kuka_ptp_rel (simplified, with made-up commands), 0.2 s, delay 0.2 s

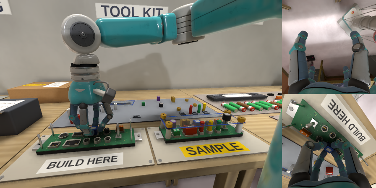R joints 79 52 -79 112 86 -81 28, 416 -171 885, 1 0 -100, 67 74 0, 22, tips 0 -17 122, 16 0 121, 0 18 122, -16 0 122. L joints 88 103 -53 119 -59 108 -46, 311 398 1148, 0 0 -100, 0 -100 0, 126, tips 0 73 123, 73 0 123, 0 -73 123, -73 0 123. Torso joints 420. Base. Head -46 17. Camera 142 -67 1058, 67 -69 -29, -72 -70 0

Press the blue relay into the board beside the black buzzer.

R: PTP_REL {A1 0.25, A2 0.21, A3 0.25, A4 0.14, A5 0.39, A6 -0.27, A7 -0.04}
R: GRIP(26.6)
R: SET_thumb({thumb_x 0.0, thumb_y -1.1, thumb_z 0.4})
R: SET_index({index_x 1.0, index_y 0.0, index_z 0.3})
R: SET_ring({ring_x -1.0, ring_y 0.0, ring_z 0.3})
